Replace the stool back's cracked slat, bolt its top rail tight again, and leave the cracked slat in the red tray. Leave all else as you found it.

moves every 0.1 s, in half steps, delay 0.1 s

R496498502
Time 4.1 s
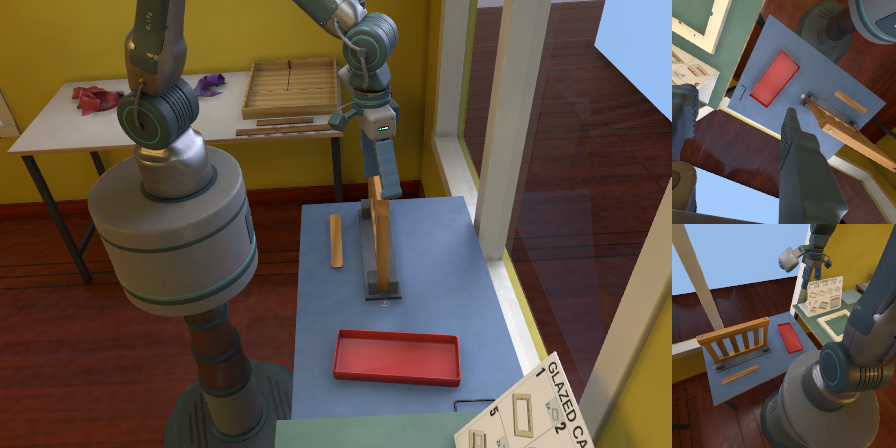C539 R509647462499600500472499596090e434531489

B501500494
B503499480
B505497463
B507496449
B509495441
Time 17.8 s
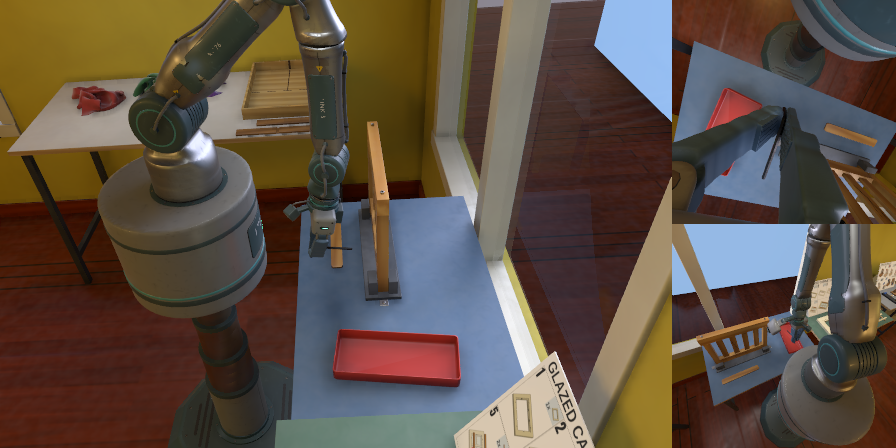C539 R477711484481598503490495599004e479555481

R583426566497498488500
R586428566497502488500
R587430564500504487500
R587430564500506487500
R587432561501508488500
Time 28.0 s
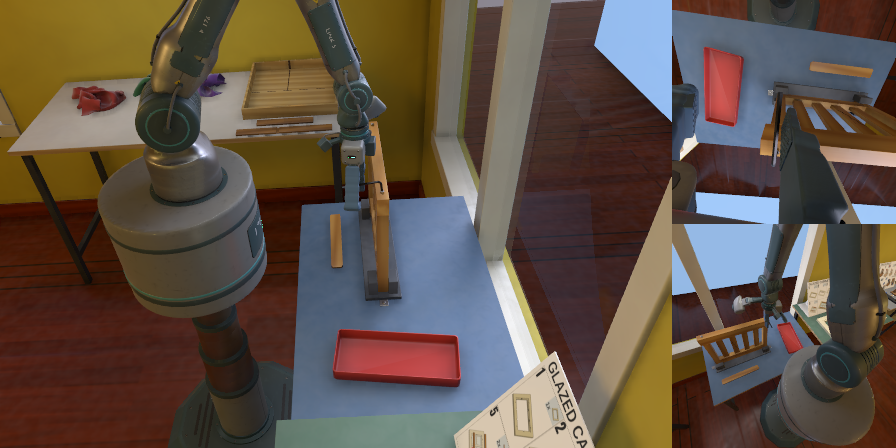C539 R501693513500600500516500599090e463541507

R539498414500528500500
R561498433500528500500
R581496467500528500500
R588496500498526499500
R582498535498526499500
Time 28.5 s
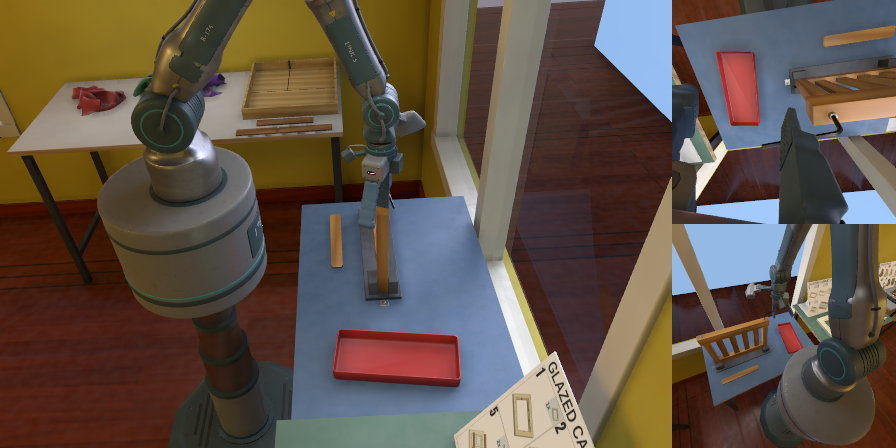C539 R517693497500600501541499591090e469545497

R565498563498528499500
R537496584498528499500
R508496594501526498500
R473498591501526498500
R444498576501526498500
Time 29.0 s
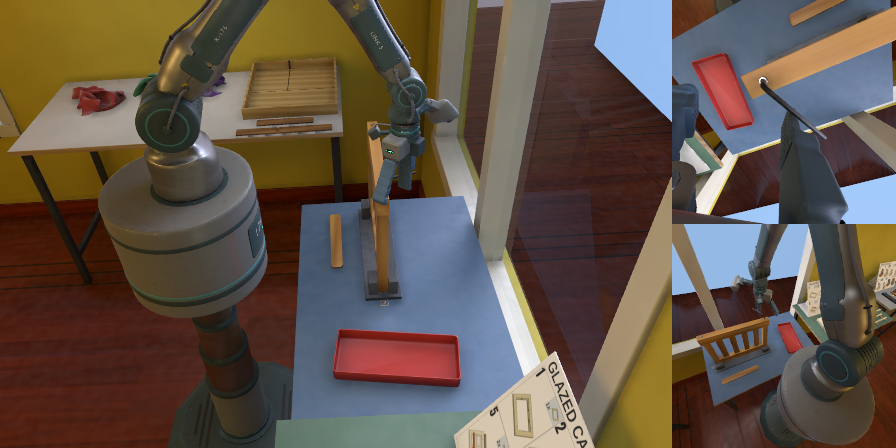C539 R528693517499600500563501577090e474550506

R419498549501526498500
R407498522501528498500
R407498487503528500500
R419498455502526501500
R442498428502526501500
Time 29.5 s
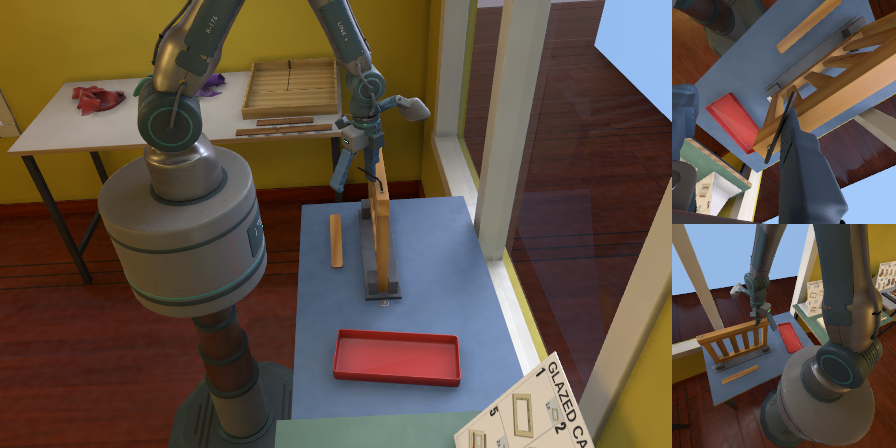C539 R506693523501600500581500558090e465544513

R467498412502528501500
R499498409499528502500
R530498415499526502500
R562498436499526502500
R582498459497528500500
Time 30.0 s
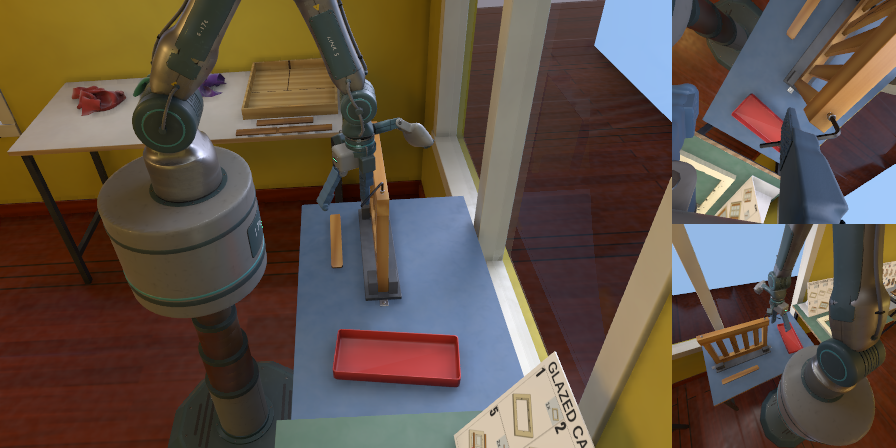C539 R505693501500600501593500536090e464542500

R589498495498528499500
R585496527498526499500
R568496560498526499500
R546498581498526499500
R514498594500528497500
